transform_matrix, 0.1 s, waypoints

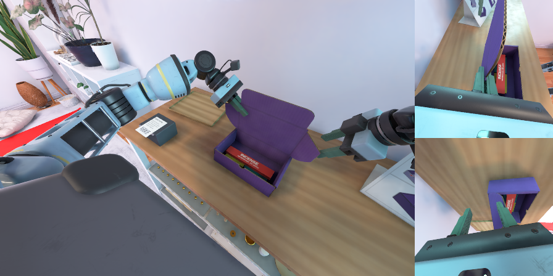R 596 -83 175, 26 41 -88, -97 9 -24, 56. L 605 165 188, 6 -81 -59, -97 10 -23, 2. Base. Head 34 46. Camera 192 45 474, 58 39 -72, 56 -83 0
right matrix: 0.025 -0.966 0.257 0.596 -0.908 0.085 0.409 -0.083 -0.418 -0.244 -0.875 0.175; gripper: 0.056
left matrix: -0.242 -0.969 0.058 0.605 -0.584 0.098 -0.806 0.165 0.775 -0.228 -0.590 0.188; gripper: 0.002
base: 0.000 0.000 0.000
head: 0.600 0.801

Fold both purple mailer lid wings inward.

right matrix: 0.044 -0.967 0.249 0.588 -0.880 0.081 0.468 -0.072 -0.473 -0.240 -0.848 0.172
left matrix: -0.230 -0.971 0.061 0.607 -0.584 0.087 -0.807 0.165 0.778 -0.221 -0.588 0.184; gripper: 0.000
head: 0.598 0.800
